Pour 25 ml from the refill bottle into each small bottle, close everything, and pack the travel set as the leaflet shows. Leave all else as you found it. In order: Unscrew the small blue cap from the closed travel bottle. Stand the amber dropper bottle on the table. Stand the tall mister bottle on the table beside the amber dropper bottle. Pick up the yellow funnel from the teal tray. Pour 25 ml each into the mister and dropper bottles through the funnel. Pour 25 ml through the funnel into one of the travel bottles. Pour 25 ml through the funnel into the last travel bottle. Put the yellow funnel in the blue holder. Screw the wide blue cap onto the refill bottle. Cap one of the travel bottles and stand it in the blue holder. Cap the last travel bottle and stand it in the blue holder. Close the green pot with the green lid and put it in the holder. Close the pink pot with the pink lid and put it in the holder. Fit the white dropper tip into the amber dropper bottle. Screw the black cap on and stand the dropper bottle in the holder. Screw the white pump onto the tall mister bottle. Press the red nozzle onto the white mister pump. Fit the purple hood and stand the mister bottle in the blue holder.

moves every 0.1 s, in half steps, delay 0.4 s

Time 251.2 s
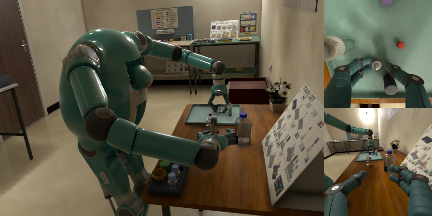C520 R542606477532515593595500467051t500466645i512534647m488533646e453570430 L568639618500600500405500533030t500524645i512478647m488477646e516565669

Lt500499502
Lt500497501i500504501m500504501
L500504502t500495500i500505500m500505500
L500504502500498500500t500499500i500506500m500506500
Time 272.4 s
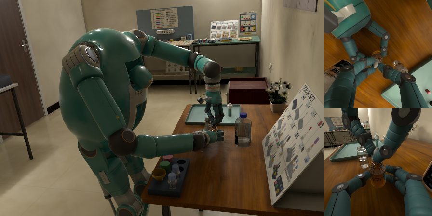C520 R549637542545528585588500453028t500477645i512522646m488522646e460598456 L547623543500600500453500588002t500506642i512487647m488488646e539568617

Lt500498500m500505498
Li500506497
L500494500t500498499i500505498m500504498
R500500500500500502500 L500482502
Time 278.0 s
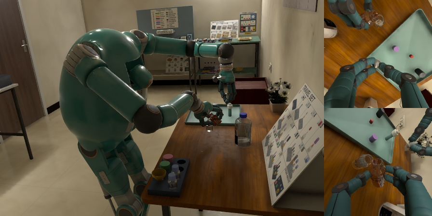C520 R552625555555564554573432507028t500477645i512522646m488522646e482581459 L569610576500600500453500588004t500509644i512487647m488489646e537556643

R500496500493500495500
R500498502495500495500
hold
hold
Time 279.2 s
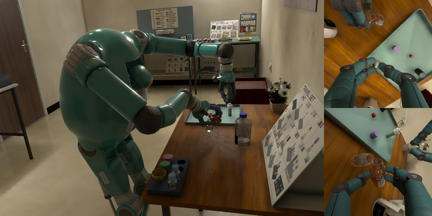C520 R552625555561564547567427514028t500477645i512522646m488522646e482582461 L569610576500600500453500588004t500509644i512487647m488489646e537556643

hold
hold
hold
hold
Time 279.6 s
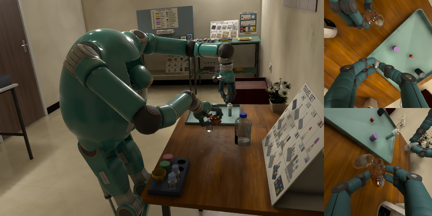C520 R552625555556564553572431507028t500477645i512522646m488522646e482582459 L569610576500600500453500588004t500509644i512487647m488489646e537556643

hold
hold
hold
hold
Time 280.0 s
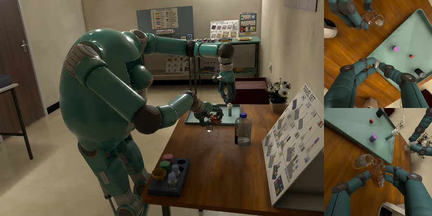C520 R552625555555564554573432506028t500477645i512522646m488522646e482581459 L569610576500600500453500588004t500509644i512487647m488489646e537556643

hold
R498498504495500495500e506496503
R497496506489500491500e507498507
R497496506487498491500
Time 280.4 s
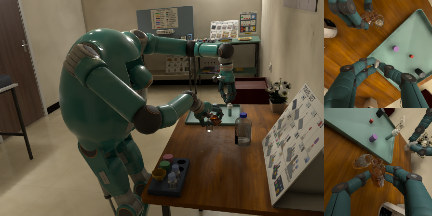C520 R552625555555564554573432506028t500477645i512522646m488522646e482581459 L569610576500600500453500588004t500509644i512487647m488489646e537556643

R500498502487500490500
R500498502489500489500
R498498502489500491500
R500496500489500491500
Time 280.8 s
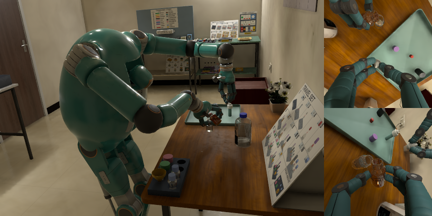C520 R551625556557564552571430509028t500477645i512522646m488522646e483581460 L569610576500600500453500588004t500509644i512487647m488489646e537556643

R500496500491500491500
R500498500493500495500
hold
hold
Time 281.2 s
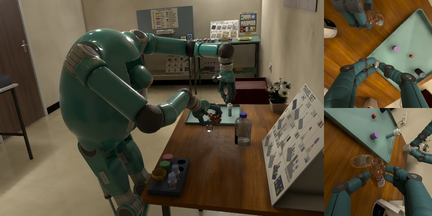C520 R551624556561564546565426516028t500477645i512522646m488522646e483582461 L569610576500600500453500588004t500509644i512487647m488489646e537556643

R498500500498500498500
hold
hold
hold
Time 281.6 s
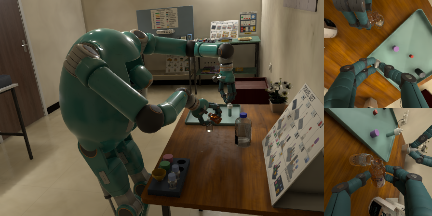C520 R552624556564564543562424520028t500477645i512522646m488522646e484582462 L569610576500600500453500588004t500509644i512487647m488489646e537556643

hold
R500500500498500498500
hold
hold
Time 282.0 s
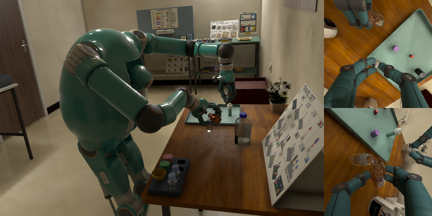C520 R551624556565564542562424520028t500477645i512522646m488522646e484582462 L569610576500600500453500588004t500509644i512487647m488489646e537556643

hold
R500498500498500498500
hold
hold
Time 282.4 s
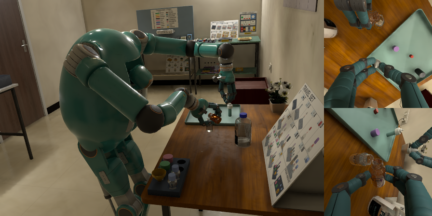C520 R551624556565563542561424521028t500477645i512522646m488522646e484582463 L569610576500600500453500588004t500509644i512487647m488489646e537556643

hold
hold
hold
R500502500504500503500
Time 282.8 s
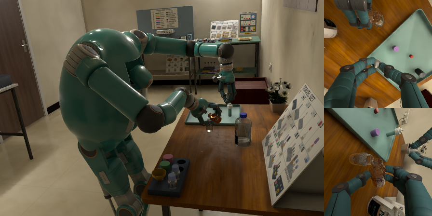C520 R551624556566563541560423522028t500477645i512522646m488522646e484582463 L569610576500600500453500588004t500509644i512487647m488489646e537556643

R500504500509500507500
R502504498513500510500
R502502498513500510500
R502502498513500510500
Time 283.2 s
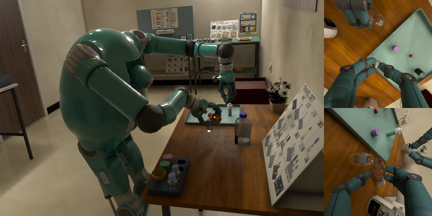C520 R551624556566563541560423522028t500477645i512522646m488522646e484582463 L569610576500600500453500588004t500509644i512487647m488489646e537556643

R500502500511500509500
R500502500507500505500
R500500500
hold
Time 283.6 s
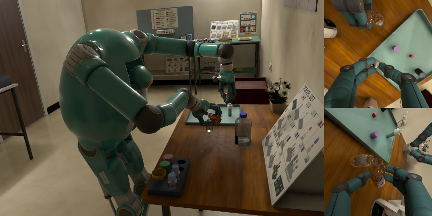C520 R552624556561564546565426515028t500477645i512522646m488522646e483582461 L569610576500600500453500588004t500509644i512487647m488489646e537556643

hold
hold
hold
hold
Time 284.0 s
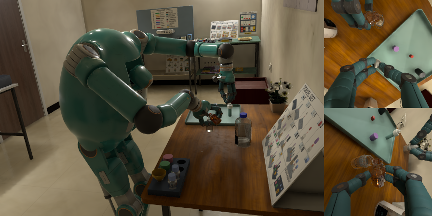C520 R552625556559564550569428511028t500477645i512522646m488522646e483582460 L569610576500600500453500588004t500509644i512487647m488489646e537556643

R502500498502500502500 L500500500500502500500
R503498496507500505500
R505498493513500510500
R507498491518500516500 L500500500500498500500
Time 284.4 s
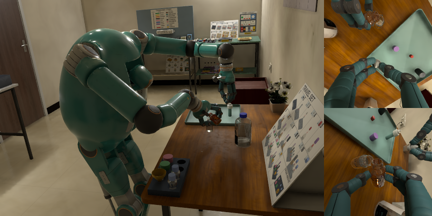C520 R552625556559564550569428511028t500477645i512522646m488522646e483582460 L569610576500600500453500588004t500509644i512487647m488489646e537556643

R509500489523500521500
R509502489529500525500
R507504489531500524500
R507504489531500524500
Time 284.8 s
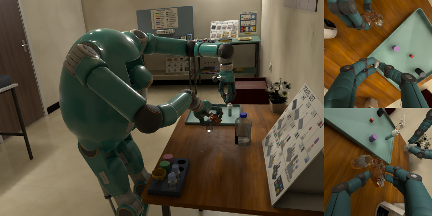C520 R552624556556564553572431508028t500477645i512522646m488522646e483581459 L569610576500600500454500589004t500509644i512487647m488489646e537556643

R509506487531500526500e501490492
R510506487531502526500e482532502
R503510488533504526500e463562508
R492514483537510524500
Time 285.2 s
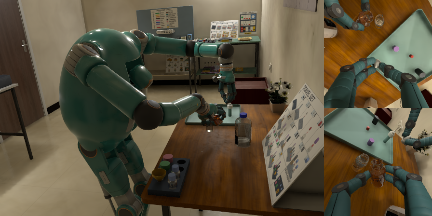C520 R554625554545560566583444495028t500477645i512522646m488522646e483576455 L569610576500600500453500588004t500509644i512487647m488489646e537556643

R485520476537516524500 L495500493
R476526471537522524500 L487504479
R474528471535524522500 L475506459
R477528473530522519500 L458510435
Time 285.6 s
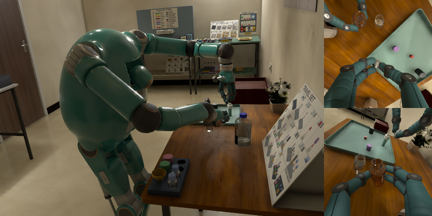C520 R555626551536552577591461484028t500477645i512522646m488522646e480580455 L569610576500600500453500588004t500509644i512487647m488489646e537556643

R483524480524516513500 L448514416
R491524489513508508500 L445518410
R496520497506504503500 L450520417
R498512500 L457526431
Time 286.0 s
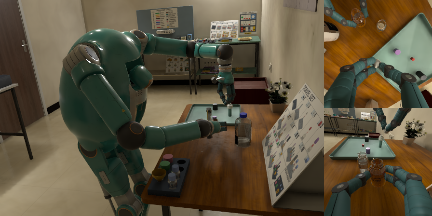C520 R551631545540535585592488462028t500477645i512522646m488522646e466594455 L566611572500600500453500588004t500509644i512487647m488489646e538557640

R500508500 L470528447498500500500
L482524466
L492516483
hold
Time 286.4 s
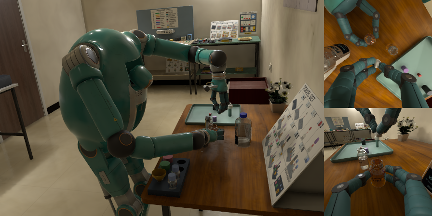C520 R549636542545527585589500454028t500477645i512522646m488522646e458601458 L555615553500600501453499588004t500509644i512487647m488489646e540563626

hold
hold
hold
L500500500
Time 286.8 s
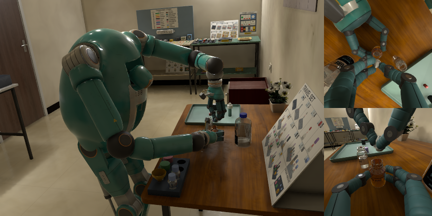C520 R549637542545527585588500453028t500477645i512522646m488522646e458601459 L550619545500600500453500588004t500509644i512487647m488489646e540566619

hold
hold
hold
L494508497496500500500
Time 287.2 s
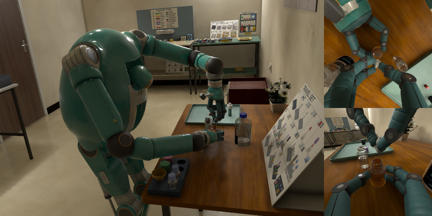C520 R549637542545527585588500453028t500477645i512522646m488522646e458601459 L550620545500600500453500588004t500509644i512487647m488489646e540566619

L489516495492500503500
L489516495492500503500
L494512497494500503500
L498510498496500500500e499500506
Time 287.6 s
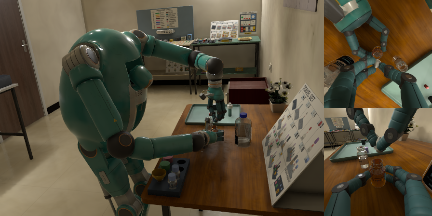C520 R549637542545527585588500453028t500477645i512522646m488522646e458601459 L550620545500600500453500588004t500509644i512487647m488489646e540566619

L500512500498500500500
L500512500
L498514500
Lt500495498m500505498
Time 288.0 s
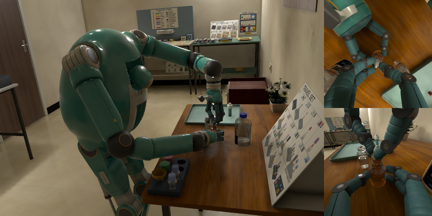C520 R549637542545527585588500453028t500477645i512522646m488522646e458601459 L548623544498600495453504588004t500509644i512487647m488489646e539569620

Lt500494498i500507497
Lm500506498
hold
hold
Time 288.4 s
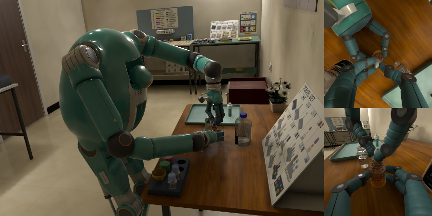C520 R549637542545527585588500453028t500477645i512522646m488522646e458601459 L548624544498600493453505588004t500509644i512488647m488489646e538569621

L498504500
L498498500
L498496498
L498496498t500495498i500506497m500505498
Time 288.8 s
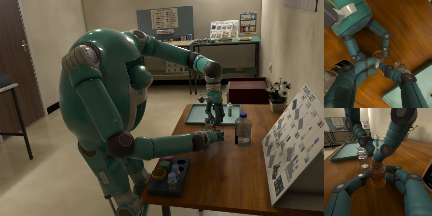C520 R549637542545527585588500453028t500477645i512522646m488522646e458601459 L548624544498600493453505588004t500509643i512488646m488489645e538569621

L498502498t500497499i500505498m500504499
L498506500
L500508500
L500508500
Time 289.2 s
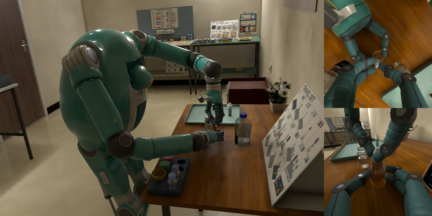C520 R549637542545527585589500453028t500477645i512522646m488522646e458601459 L548623544498600494453505588004t500509644i512487647m488489646e539569621

L500506500
hold
hold
L500506500
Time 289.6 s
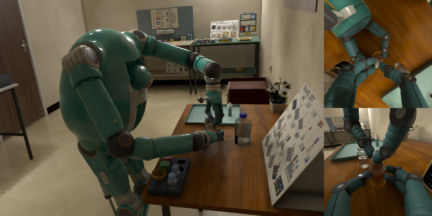C520 R549637542545527585589500453028t500477645i512522646m488522646e458601459 L547624543498600494453505588004t500509644i512487647m488489646e538569621

L500510500
L500512500
L498514500t500495498i500506498m500505498
L498516500t500494498i500507498
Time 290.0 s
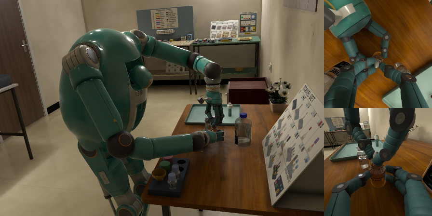C520 R549637542545527585588500453028t500477645i512522646m488522646e458601459 L547625543498600494453505588004t500509644i512487647m488489646e538570621

L498516500t500493498m500505498
hold
hold
L498508500
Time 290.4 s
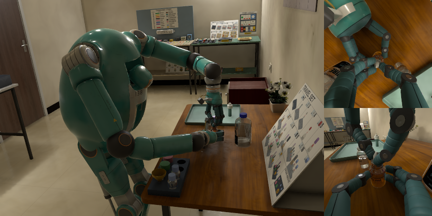C520 R549637542545527585588500453028t500477645i512522646m488522646e458601459 L548625543498600494453505588004t500510644i512488646m488490646e538570621

L498502500
R500500500 L500498500
L500494500
Lt500495498i500507497
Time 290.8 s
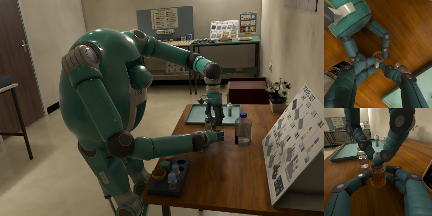C520 R549637542545527585588500453028t500477645i512522646m488522646e458601459 L548625543498600493453505588004t500510644i512488646m488490646e538570621

Lt500496498i500506497m500505498
Lt500495498i500507497
Lt500494498i500508497m500506498
hold
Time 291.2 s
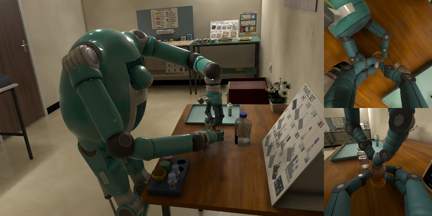C520 R549637542545527585589500453028t500477645i512522646m488522646e458601459 L547625544498600494453504588004t500509644i512487647m488489646e538570621

L500500500t500496498i500506497m500505498
L500504500500502500500t500504500i500500498m500498499
Lt500512501i500493499m500491500
Lt500515502i500490500m500488501
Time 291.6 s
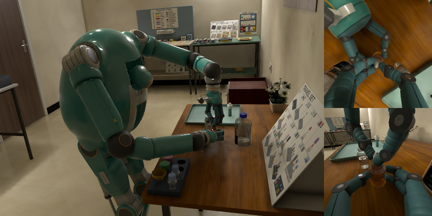C520 R549636542545527585589500453028t500477645i512522646m488522646e458601459 L547625544498600494453504588004t500509644i512487647m488489646e538570621

L500500500500498500500t500513501i500490500m500487501
Lt500507501m500493501
Lt500502500i500498500m500498500
hold
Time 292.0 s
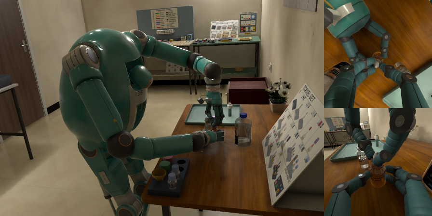C520 R549637542545527585588500453028t500477645i512522646m488522646e458601459 L547625544498600494454504588008t500512644i512486646m488488645e538570621

L500496500
L500484500
L500470498502500500500
L498464498510500497500
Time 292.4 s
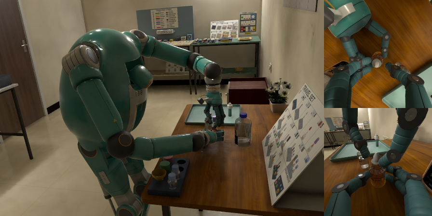C520 R549637542545527585588500453028t500477645i512522646m488522646e458601459 L547625543498600494453504588031t500524646i512476646m488476647e538570621

L498470498512500497500
hold
L500498500
hold
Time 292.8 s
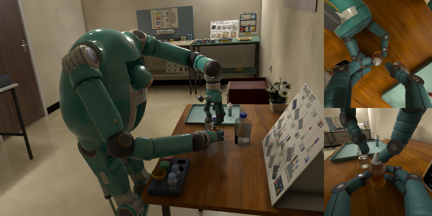C520 R549637542545527585588500453028t500477645i512522646m488522646e458601459 L547623544498600494453504588030t500524645i512477647m488477647e539568620

hold
R500500500500500502500t500515495i500488497m500488497 L504500516500490500500t500502500i500498500m500498500
Rt500501500i500499500m500499500 L508502535500478500500
Rt500498500i500501500m500501500 L512504563500464500500
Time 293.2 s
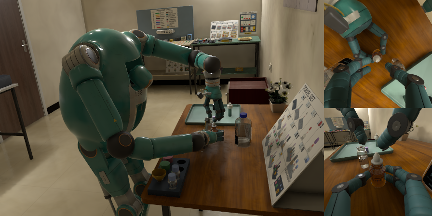C520 R549637542545527585588500453028t500477645i512522646m488522646e458601459 L547618543500600500453500588030t500524645i512477647m488477647e540566617

Rt500497500i500502500m500503500 L516504587500450500500
R500500500500500498500t500497500i500503500m500503500 L518506601500440500500
Rt500493500i500509500m500508500 L519506605500436500500
R495498493t500492500i500509500m500509500 L521508606500436500500
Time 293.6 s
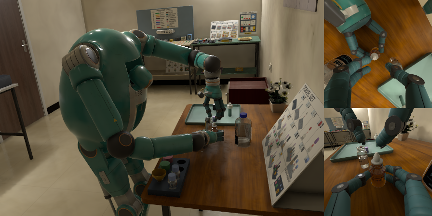C520 R549637542545527585588501453030t500476645i512523647m488523646e458601459 L548618547500600500446500584033t500525645i512476647m488476647e540566621

R490494481m500507500 L521510608500436500500e463482591
R484486466 L519512607500436500500
R478476452502498500500 L521512606500436500500
R476466436504494500500e472478455 L521514606500436502500
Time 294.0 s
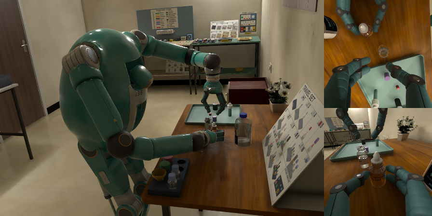C520 R549637542545527585588500453038t500472645i512527647m488527647e458601459 L552619568500600500416500554034t500526645i512475647m488475647e535566640

R477456426506492499500 L519516607500436500500
R480448418508488497500 L519518607500436500500
R480448414509486495500 L519520605500438500500
R479452412509488495500 L520520600500440500500
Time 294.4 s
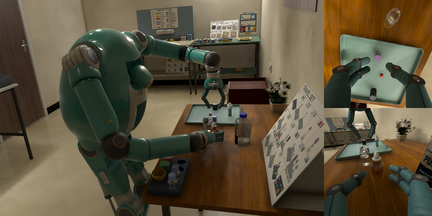C520 R545634535545527585589500454051t500465645i512533647m488533647e453600453 L556621591500600500400500507034t500526645i512475647m488475647e525563659

R482462416510488497500 L519520592500446500500
R486474435510490497500 L513514571500460500500
R491484459506494497500 L507510545502474500500
R496494480 L505504522502486500500
